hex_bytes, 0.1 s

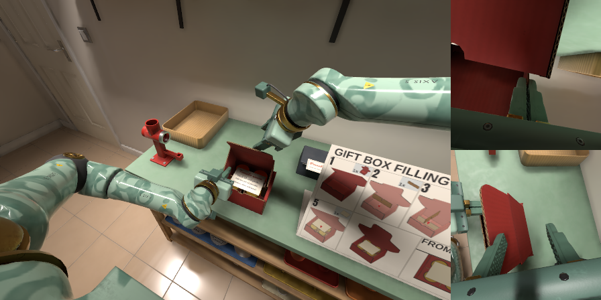R 101 307 386, -29 81 51, 41 -38 83, 57. L 4 468 405, 42 30 86, -90 0 43, 2. Base. Head 25 43. Camera 580, 0 68 74, 100 0 0

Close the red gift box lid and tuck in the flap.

7E077F82F800800800799800800800800800800FFF800800800800800
